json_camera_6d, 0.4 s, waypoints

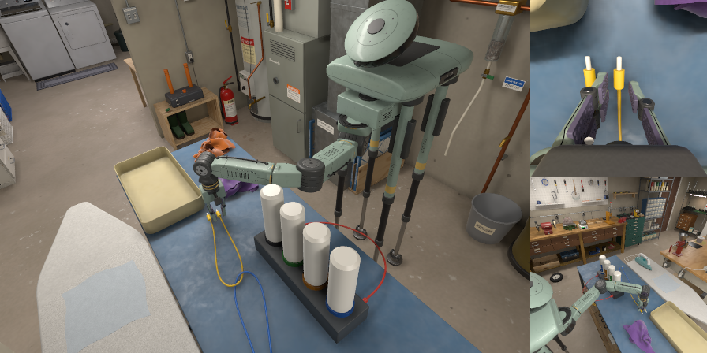R -185 146 1257, 9 77 64, 91 -33 26, 28. Base. Camera 922, -9 -77 -64
{"arm": {"position": [-0.185, 0.146, 1.257], "rotation": [-0.411, -0.552, 0.725, 0.907, -0.329, 0.264], "gripper": 0.028}, "base": [0.000, 0.000, 0.000]}

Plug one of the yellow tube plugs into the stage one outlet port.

{"arm": {"position": [-0.184, 0.152, 1.263], "rotation": [-0.404, -0.555, 0.727, 0.910, -0.323, 0.259], "gripper": 0.028}, "base": [0.000, 0.000, 0.000]}
